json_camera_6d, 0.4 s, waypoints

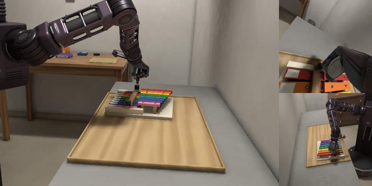R -8 -51 1341, -4 96 27, 54 -21 81, 0, tips 18 37 67, 15 40 104, 5 37 62, -8 34 55, -19 33 50. Base. Camera 401, 4 -96 -27
{"arm": {"position": [-0.008, -0.051, 1.341], "rotation": [-0.840, -0.182, 0.511, 0.540, -0.210, 0.815], "gripper": 0.000, "thumb": [0.018, 0.037, 0.067], "index": [0.015, 0.040, 0.104], "middle": [0.005, 0.037, 0.062], "ring": [-0.008, 0.034, 0.055], "little": [-0.019, 0.033, 0.050]}, "base": [0.000, 0.000, 0.000]}

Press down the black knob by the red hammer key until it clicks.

{"arm": {"position": [-0.009, -0.041, 1.344], "rotation": [-0.841, -0.182, 0.510, 0.540, -0.210, 0.815], "gripper": 0.000, "thumb": [0.018, 0.037, 0.067], "index": [0.015, 0.040, 0.105], "middle": [0.005, 0.037, 0.062], "ring": [-0.008, 0.034, 0.055], "little": [-0.019, 0.033, 0.050]}, "base": [0.000, 0.000, 0.000]}
